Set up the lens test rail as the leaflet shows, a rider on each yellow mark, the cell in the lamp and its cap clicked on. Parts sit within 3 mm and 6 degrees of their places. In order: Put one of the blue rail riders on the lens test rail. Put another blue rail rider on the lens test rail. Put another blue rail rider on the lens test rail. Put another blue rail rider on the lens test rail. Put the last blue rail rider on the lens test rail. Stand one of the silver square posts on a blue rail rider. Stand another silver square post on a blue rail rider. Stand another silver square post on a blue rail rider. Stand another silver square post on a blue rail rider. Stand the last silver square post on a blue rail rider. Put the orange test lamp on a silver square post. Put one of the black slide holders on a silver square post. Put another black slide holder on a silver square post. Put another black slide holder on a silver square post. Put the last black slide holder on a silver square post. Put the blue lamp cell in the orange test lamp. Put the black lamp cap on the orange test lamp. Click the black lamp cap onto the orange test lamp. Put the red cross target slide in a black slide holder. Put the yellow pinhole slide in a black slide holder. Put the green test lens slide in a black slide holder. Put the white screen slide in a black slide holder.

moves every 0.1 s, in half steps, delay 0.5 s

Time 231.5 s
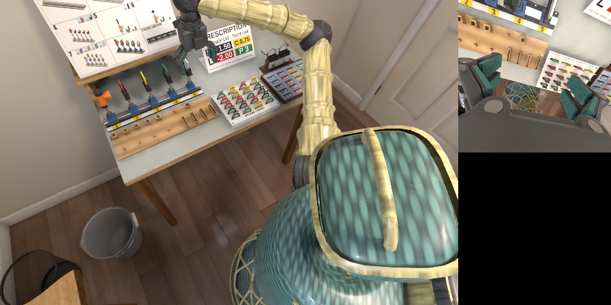C559 R471644430499600499587502550111e578637455

done
